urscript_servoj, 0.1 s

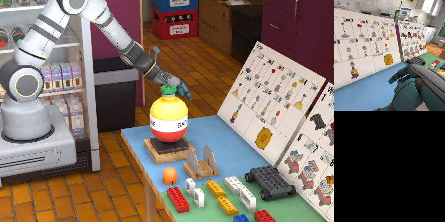R joints -9 30 12 111 -90 38 170, 566 88 144, 50 25 -83, 44 -90 -1, 40, tips 12 3 104, 12 76 105, 6 36 63. Torso joints 517. Base. Camera -53 -1454 805, 32 86 -40, 94 -35 -1
servoj([-0.1641, 0.5155, 0.2144, 1.9437, -1.5684, 0.6621, 2.9613])
rq_move(128)
set_thumb([0.012, 0.003, 0.104])
set_index([0.012, 0.076, 0.105])
set_middle([0.006, 0.036, 0.063])
set_torso([0.517])
set_base([0.000, 0.000, 0.0000])

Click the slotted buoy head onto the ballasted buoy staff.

servoj([0.0989, 0.6163, 0.5349, 1.9807, -1.7596, 0.8260, 3.0424])
rq_move(127)
set_thumb([0.012, 0.004, 0.104])
set_base([0.000, 0.000, 0.0002])
